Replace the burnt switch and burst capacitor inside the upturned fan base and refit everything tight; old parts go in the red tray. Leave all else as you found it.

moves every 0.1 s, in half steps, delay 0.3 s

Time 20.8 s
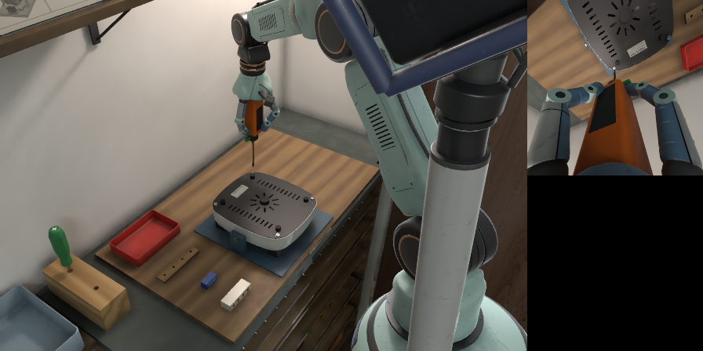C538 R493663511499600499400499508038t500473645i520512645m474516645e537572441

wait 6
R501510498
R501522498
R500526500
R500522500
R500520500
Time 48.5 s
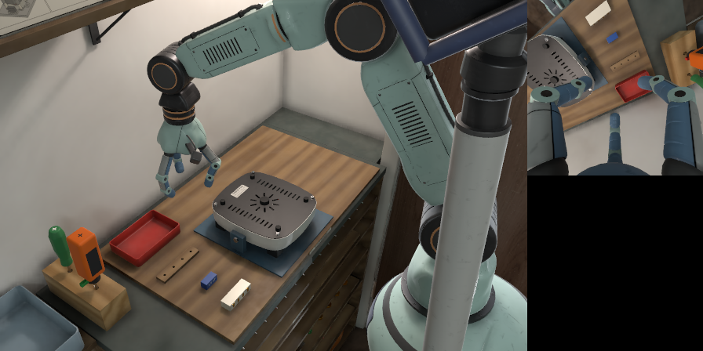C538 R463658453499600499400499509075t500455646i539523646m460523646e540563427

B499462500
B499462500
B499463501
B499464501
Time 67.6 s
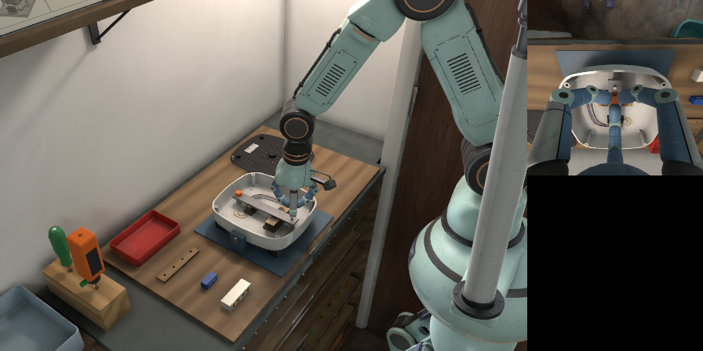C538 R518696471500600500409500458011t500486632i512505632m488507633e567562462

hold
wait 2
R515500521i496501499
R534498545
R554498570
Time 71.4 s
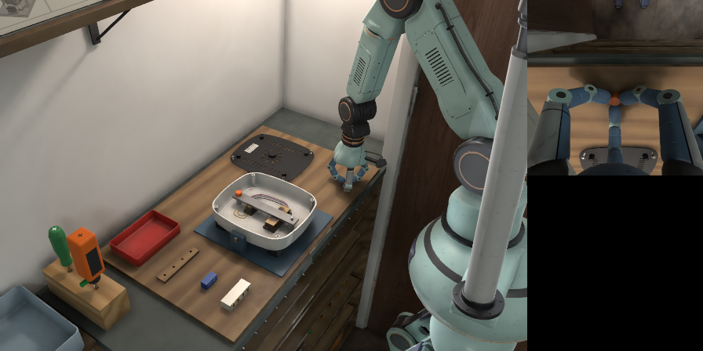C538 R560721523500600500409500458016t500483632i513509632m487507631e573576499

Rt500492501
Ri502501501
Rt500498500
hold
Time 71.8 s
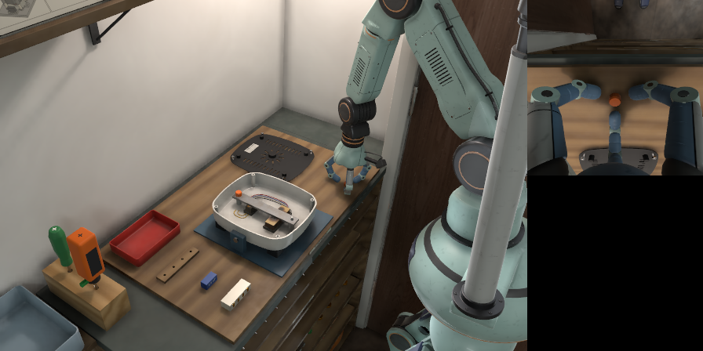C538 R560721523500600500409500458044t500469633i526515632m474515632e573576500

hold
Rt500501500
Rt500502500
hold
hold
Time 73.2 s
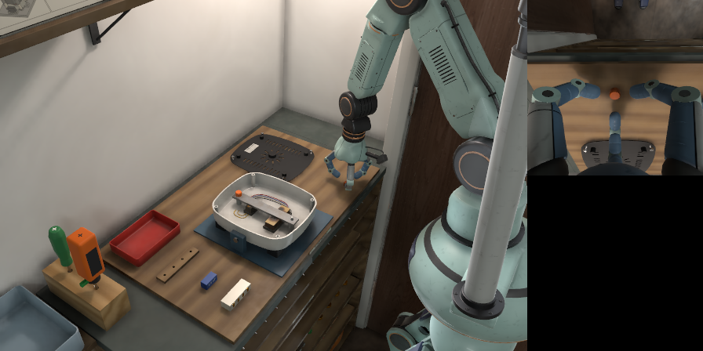C538 R560716523500600500409500458046t500469633i527515633m473515632e575572497

hold
hold
R500500500
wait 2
R500474500t500510500i491494500m509495500
R498444499t500501500i497498499m502499499
R494422498501498498500t500505500i497498500m503498500
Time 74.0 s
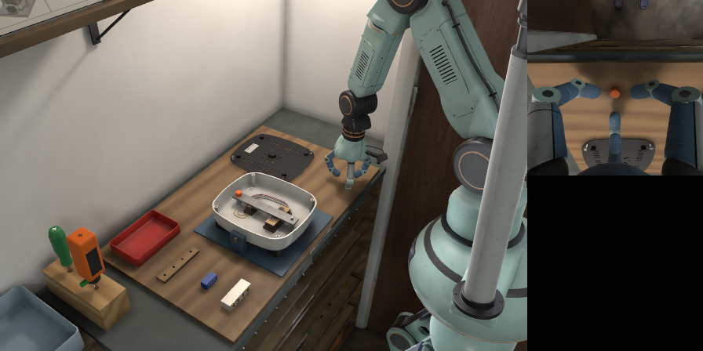C538 R560716523500600500409500458046t500469633i527516633m473515632e576572497

R485412494501494498500t500504500i496498500m504498500
R465420486500486500500m504498501
R442442478498478499500t500503500i496498500m504498500
R425468471498472499500t500500499i498499499m502499499
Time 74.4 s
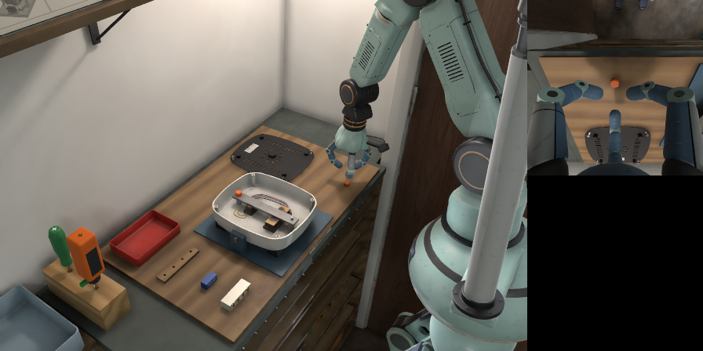C538 R559703523500600500410500457035t500474633i522513632m478513632e582563486

R420490469500468500500t500503498i495497497m505497497
R420500469500468500500t500500499i499499499m501499499
R420502469500468500500t500502499i496498498m504498498
R421502467499468502500t500500501i500500501m500500501
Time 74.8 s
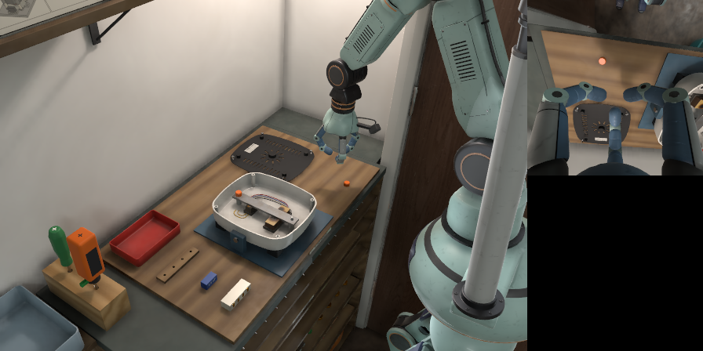C538 R546692518501600500419501442026t500478632i518510632m482511632e580561479

R421502467499468502500i502501502m498501502
R420502469499468502500
R420502469500468500500
R420502469500468500500
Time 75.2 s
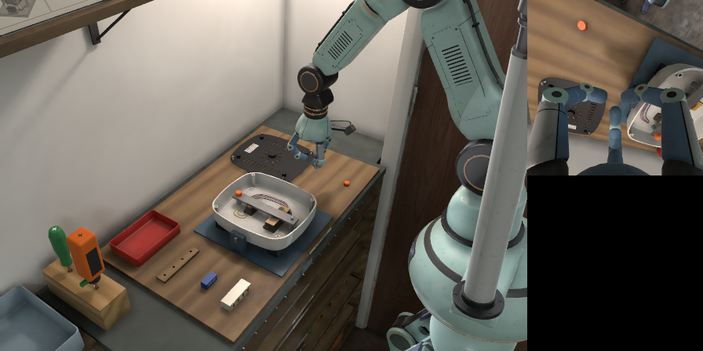C538 R528693511500600501435501424021t500480632i515509631m485509631e572564477

R421502467497468501500
R421502467497468501500
R422502470499468502500
R420502469501468503500
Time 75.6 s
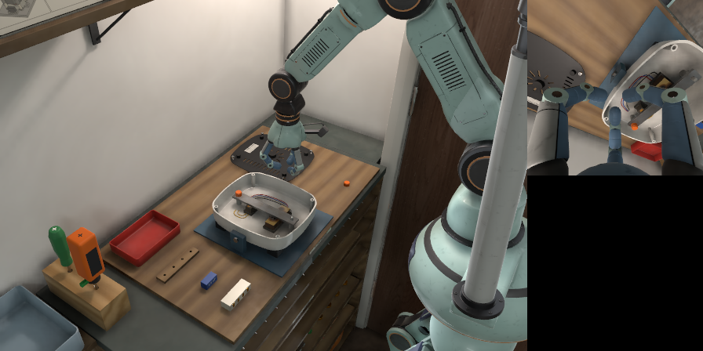C538 R511693505501600501456501410025t500479632i517510633m482510632e563569476

R422502468500468500500
R437500474500474500500
R453500482499482502500
R472500489499488502500
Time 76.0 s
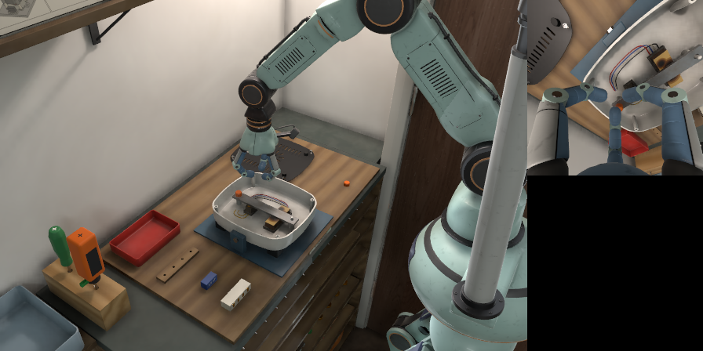C538 R493693498501600500479500402025t500479632i517510633m482510633e553576473

R487500495
hold
hold
hold
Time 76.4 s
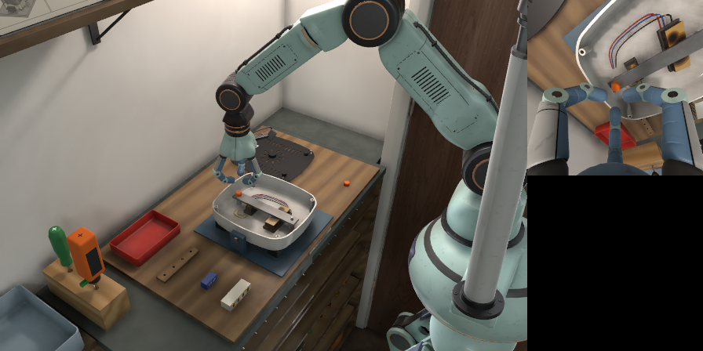C538 R485693494501600500491500400025t500479632i517510633m482510633e550579472

hold
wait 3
R500520500500498500500
R501540498
R499544497
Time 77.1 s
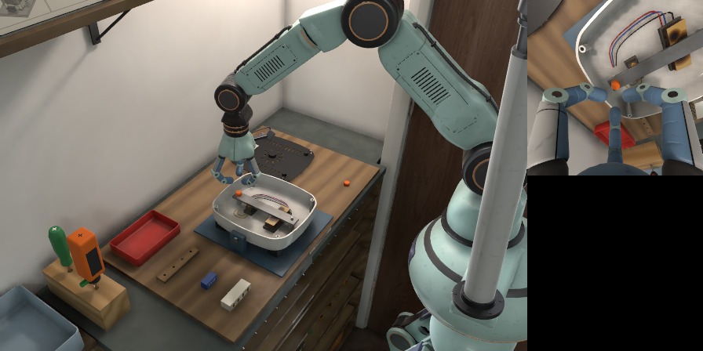C538 R485693494500600500491500400025t500479632i517510633m482510633e550579472

R499538497
R500532500
R502528501
hold
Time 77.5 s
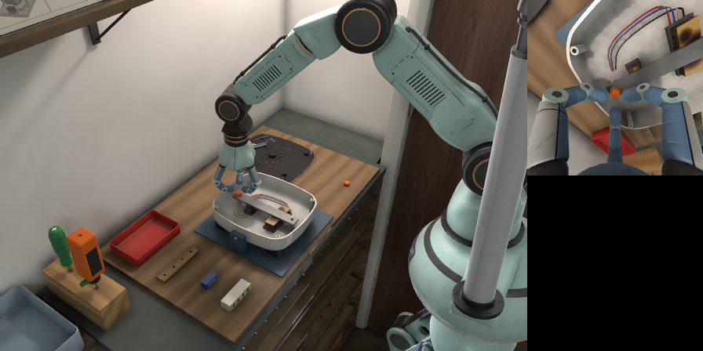C538 R484701494501600500492500400025t500479632i517510633m482510633e547582473

R500504500
hold
hold
Rt500505500i496497500m504497500
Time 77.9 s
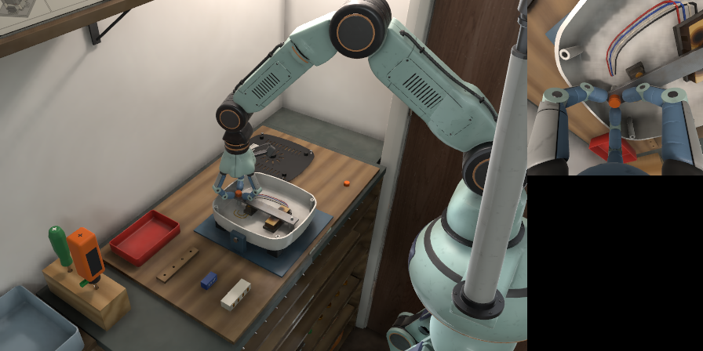C538 R485705494500600500492500400024t500480632i517510633m482510633e545584474

hold
Rt500505500i495498500m504497500
Rt500504500i495498500m505498500
Rt500499500i495498500m501500500
Rt500501498i496498497m504498497
Rt500507495i490494492m510494492
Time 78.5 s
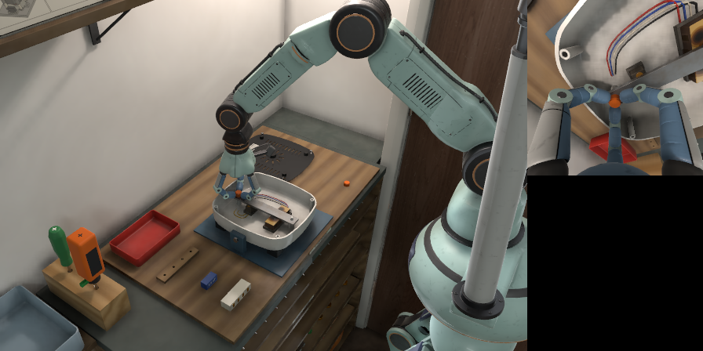C538 R485705494500600500492500400014t500485633i513507633m486508633e545584474

Rt500512492i485491486m516491486
Ri485491487m517491487
Rm516491487
hold
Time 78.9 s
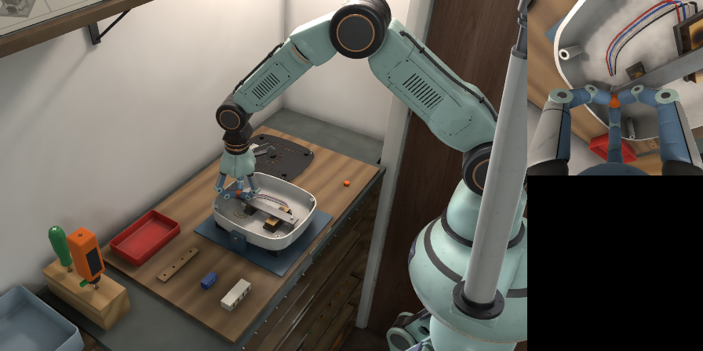C538 R485706494500600500492500400011t500486631i511506632m488507632e545585474

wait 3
R500494500
R500486500
R500476500
R500468500
R500466500
R502468501
R500474500
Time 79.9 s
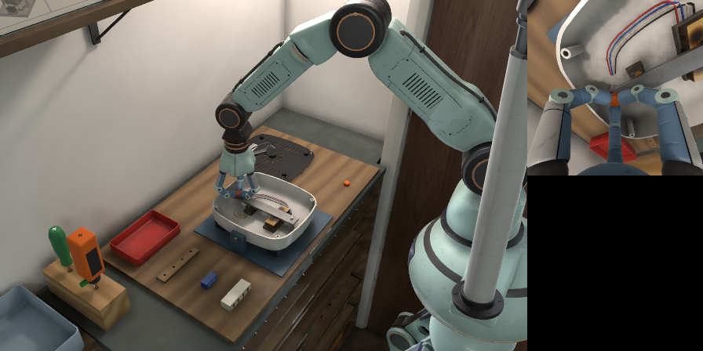C538 R484703494500600500492500400011t500486632i512506632m488506632e547582473

R500484500
R500494500
hold
hold
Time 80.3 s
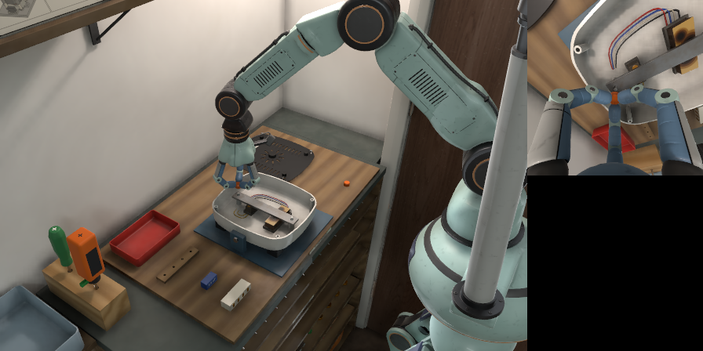C538 R485696494500600500492500400011t500486632i512506632m488506632e549580473

R500500500
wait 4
R523500518t500509494i486493489m513493490
R548498536t500507495i488494491m511494492
R575496555i489495492m510494493
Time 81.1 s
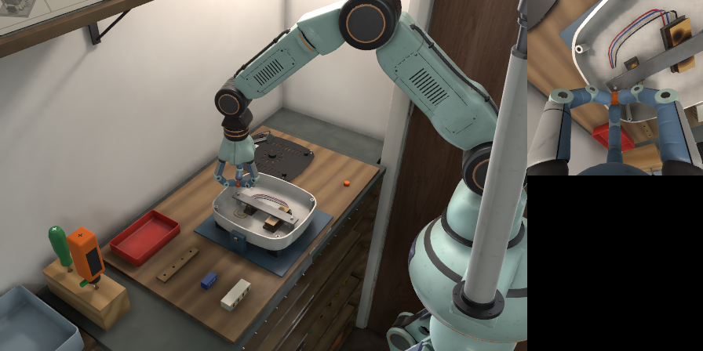C538 R485696494500600500492500400011t500486632i512506632m488506632e549580473

R592496568t500506496i491495493m509495494
R600496573t500505496m508495494
R603494577m508496494
R603494577i492496494
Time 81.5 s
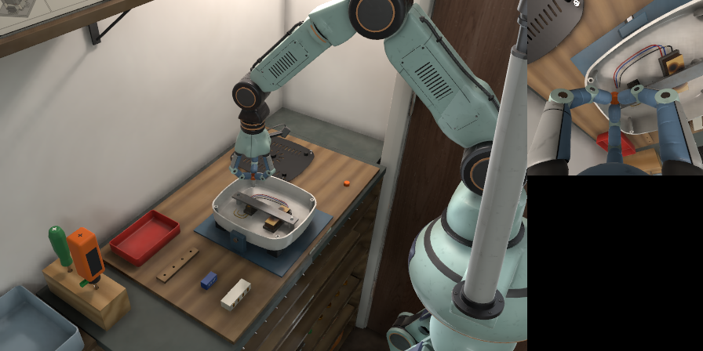C538 R497696503500600500492500400011t500486632i511506632m488506632e554576476

R602496574503500499500t500505497i493496495m507496495
R598498572t500504497
R594500568
R580514559
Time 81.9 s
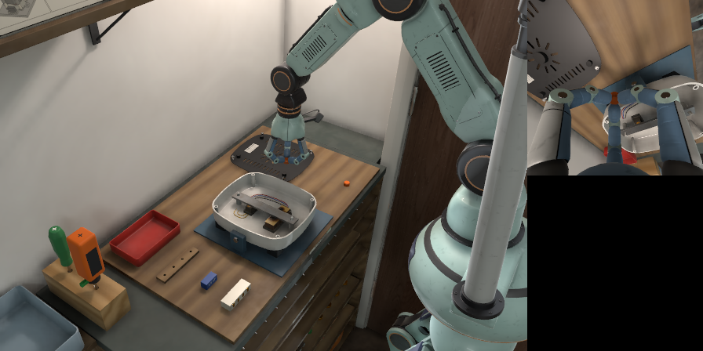C538 R522694521500600500492500400011t500486632i511506632m488506632e568569483

R567532549m507497495
R541558533
R521580517
R509588505
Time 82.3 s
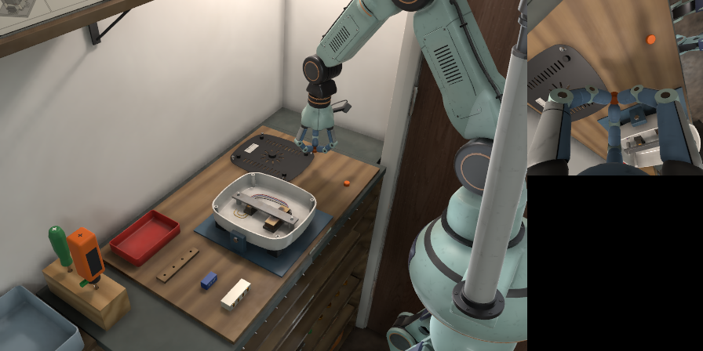C538 R538696532499600500492500400011t500486632i511506632m488506632e574568488

R502580501
R498558499
R498536499
R500516500
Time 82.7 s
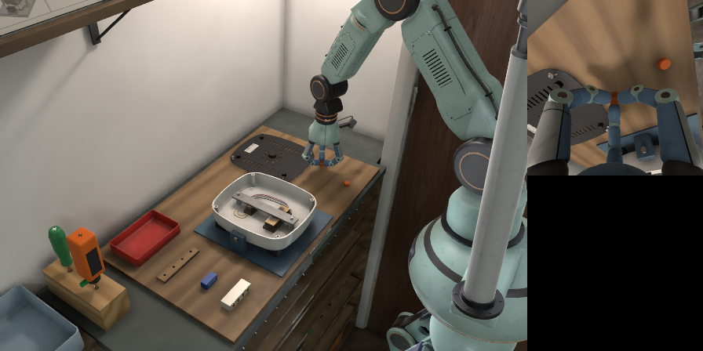C538 R542713536500600500492500400011t500486632i511506632m488506632e571576497

hold
R500502500
hold
Rt500503498i495498497m505498497
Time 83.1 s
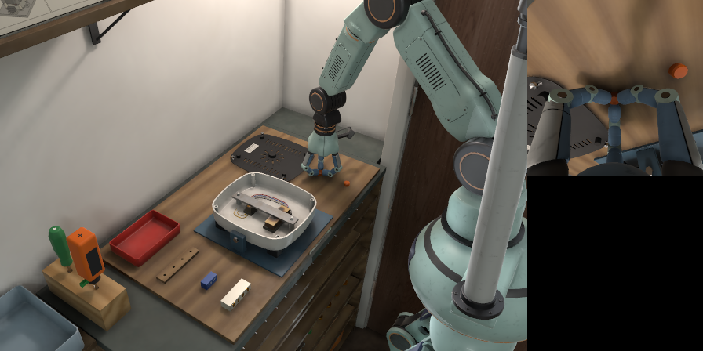C538 R542720536500600500492500400011t500485632i512506632m488506632e567581501

R500502500t500501499i498499499m502499499
R500504500t500499500i501501500m499501500
Rt500497500i503502500m497502500
Rt500495500i505503500m495503500
Rt500483501i516509501m485509501
Rt500486501i513508501m488508501
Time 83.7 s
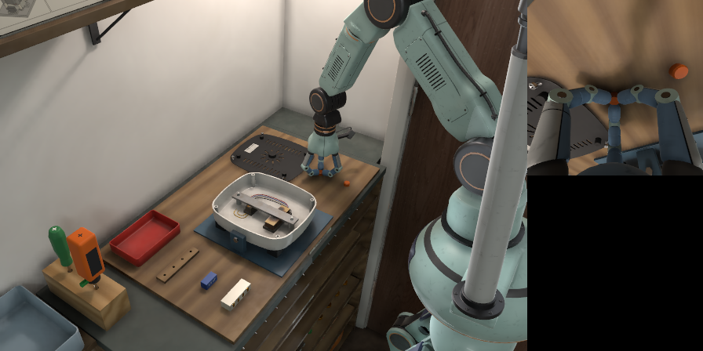C538 R542720536500600500492500400013t500485631i512506632m487506632e567582502

Rt500492501
hold
R500500500
hold
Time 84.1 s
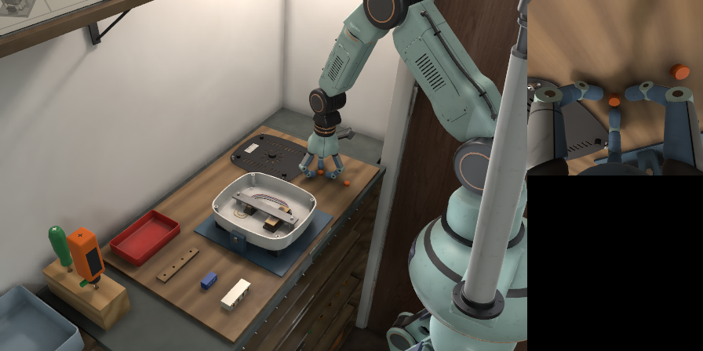C538 R542720536500600500492500400043t500470632i525514633m475514633e567582502

hold
R500498500
R500484500
R500470500
R500474500
R500488500
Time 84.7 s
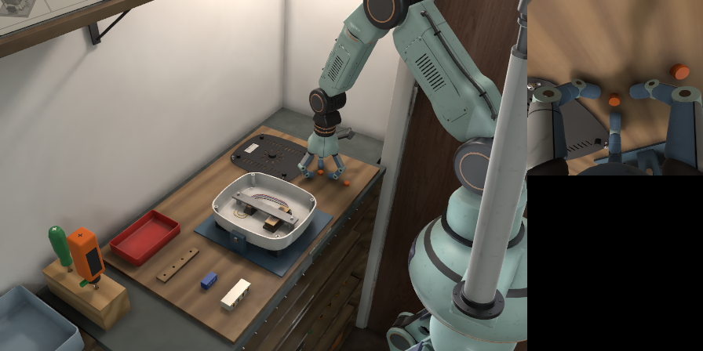C538 R542720536500600500492500400046t500469633i527515633m473515633e568581501

R500496500
hold
hold
hold
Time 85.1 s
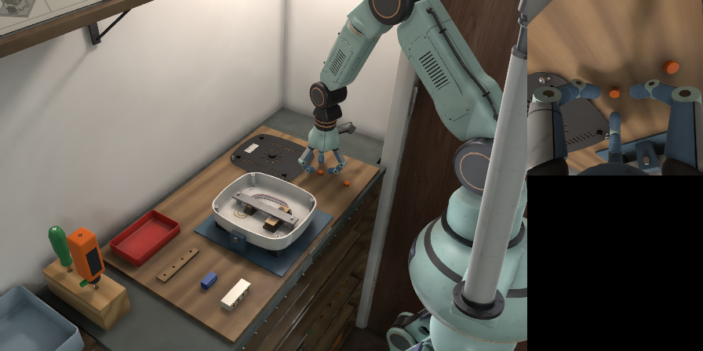C538 R542715536500600501492501400046t500469633i527515633m473515633e569579499

R500500500
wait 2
R500470500t500510500i491495500m509495500
R499438497t500505498i491495496m509495496
R494416489500502500500t500505500i497498500m503498500
R485410477498506499500t500503500i497498501m503498501
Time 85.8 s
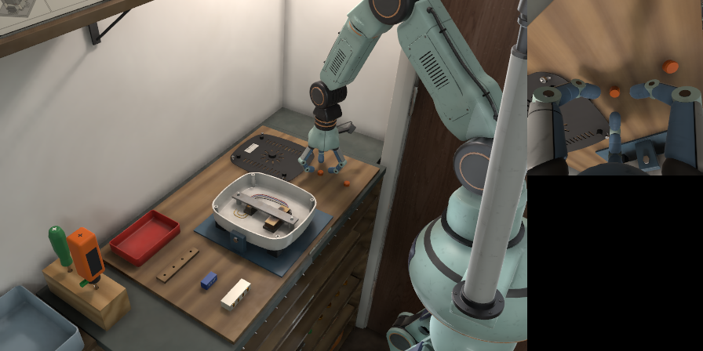C538 R542713536500600500492500400041t500472633i525514633m475514633e570577498

R467426457498512499500
R451454438500516500500t500501500i498499500m501499500
R445480427500518500500t500510494i486492490m514492490
R443496424497520501500t500501500i499500500m501500500
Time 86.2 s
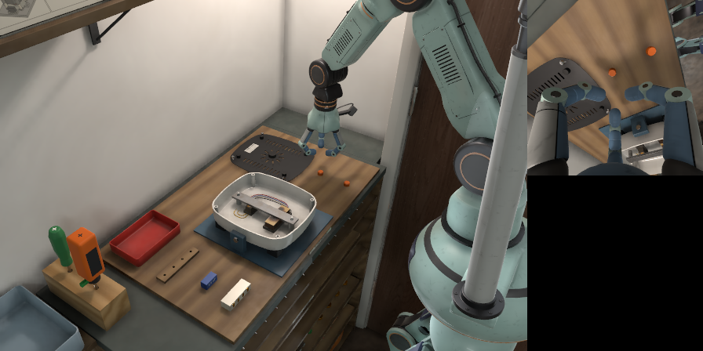C538 R539696531500600500487500401028t500478633i519511633m481511633e575567488

R443504424497520501500t500505498i493496496m508496496
R442506424497520501500t500496503i506504504m494504504
R443506424499520502500m495503503
R443506426499520502500
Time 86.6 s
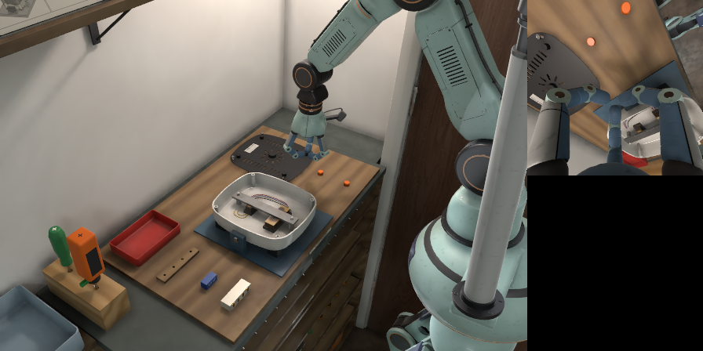C538 R527693515500600500473500404016t500482631i513507630m487507630e571565480

R443504424498520499500
R443504424498520499500
R443504426499520502500
R446506428499520502500
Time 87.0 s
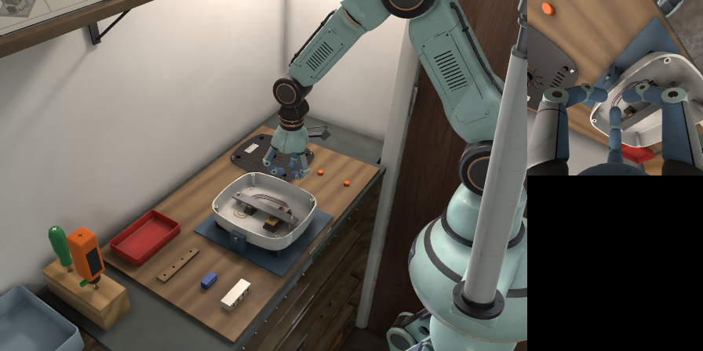C538 R514694499500600500459501409024t500480633i517510632m483510632e565567473

R453504439497518501500
R465504452497514501500
R479500472
R492500488
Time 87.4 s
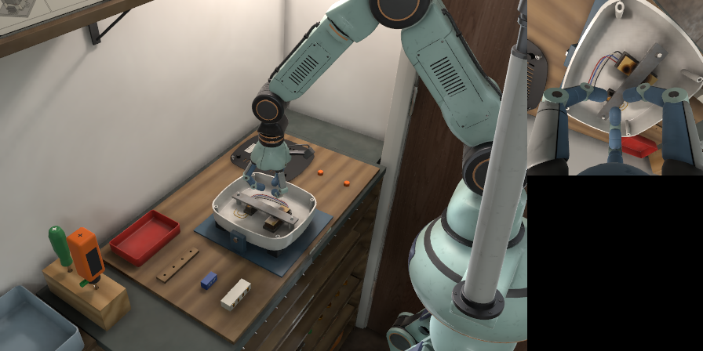C538 R503695484500600500446501416025t500479633i518510632m482510633e559569468

R497500497500502500500
hold
hold
hold
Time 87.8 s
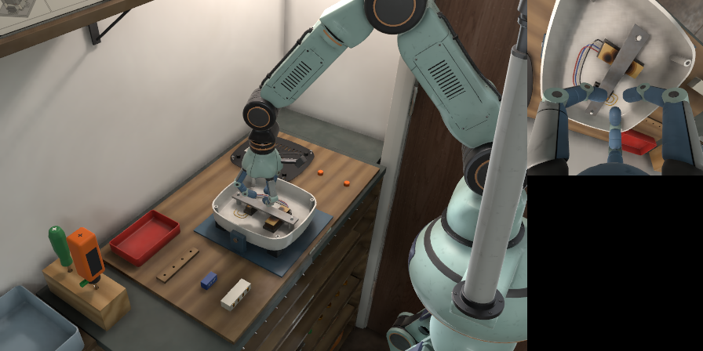C538 R500695480500600500443500418025t500479633i518510632m482510633e557570466

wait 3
Rt500490507i492496504m507496504
hold
Rt500492505i495497504m505497504
Rt500496502i502500506m499500506
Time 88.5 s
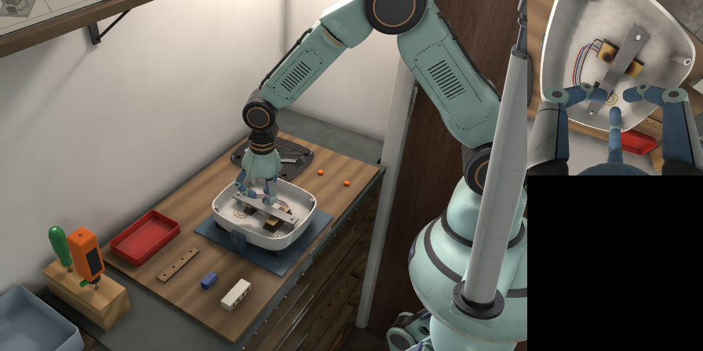C538 R500695480500600500443500418025t500479633i518510632m483510633e557570466

Ri504502506m496502506
Ri505503507m495503507
Ri505503505m495503505
Rt500499501
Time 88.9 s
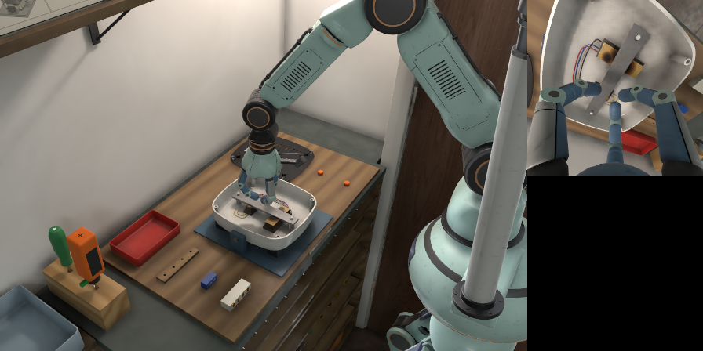C538 R500695480500600500443500418026t500469640i514508640m486508640e557570466

Rt500495504i502501502
Rt500491506
hold
Rt500496502
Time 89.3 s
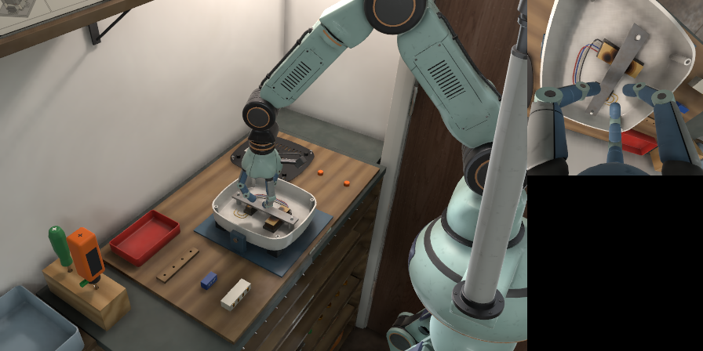C538 R500695480500600500443500418035t500467641i519511646m481511646e557570466

R500504500
R499516502
R499530502
R499534502
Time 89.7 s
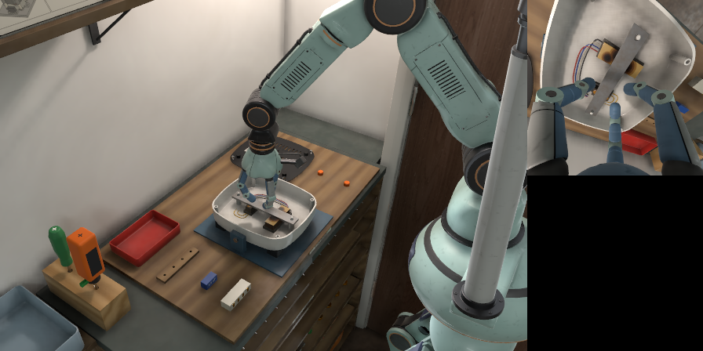C538 R500696480500600500443500418041t500459647i520511647m481511646e557570466

R502532501
R501524503
R503516503
R501508503
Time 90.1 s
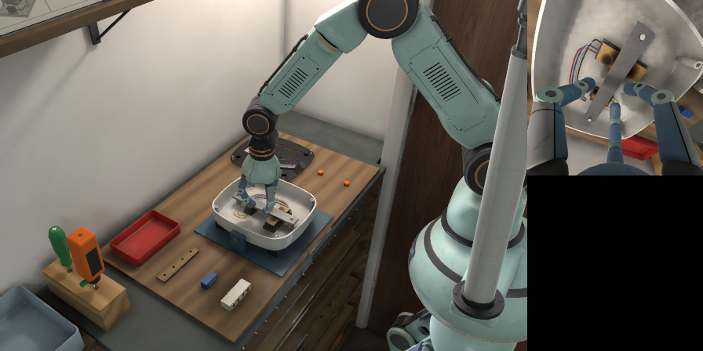C538 R500702480500600500443500418041t500459647i520511647m481511646e554573467

hold
hold
Rt500510500i496498501m504497501
Rt500505503
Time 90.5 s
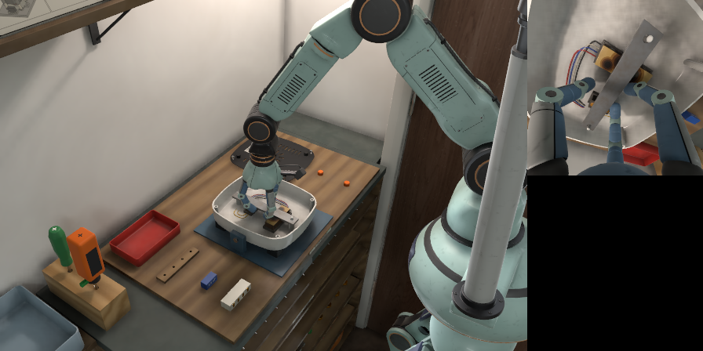C538 R500705481500600500443500418041t500459647i520511647m481511646e553574468

Rt500505503i496497501
Rt500507501i496497500m504497500
Rt500510499i497496500m504497500
Rt500511498i497496500m503496500
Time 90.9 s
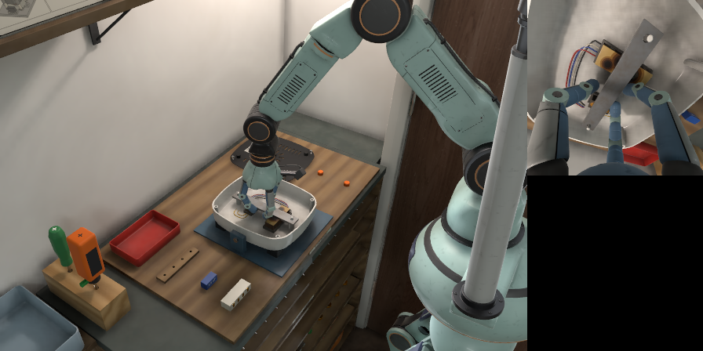C538 R500704481500600500443500418034t500465649i517510648m483510648e553574468

Rt500511498i496495500m503495500
Rt500511498m503494500
Ri496494499m503493499
hold
hold
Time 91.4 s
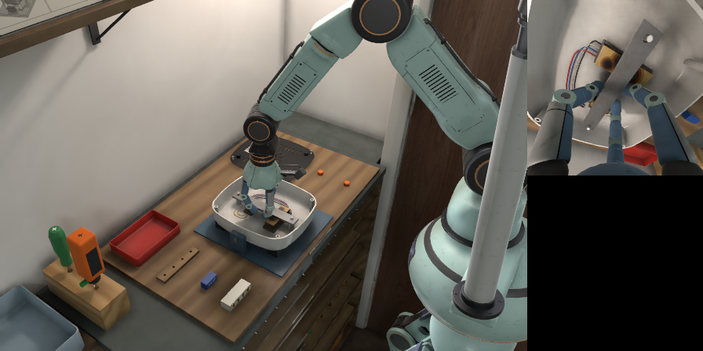C538 R500704481500600500443500418026t500473650i515510650m485510650e553574468

R500494500
R500486500
R500480500
R500476500
R500468500
R500466500
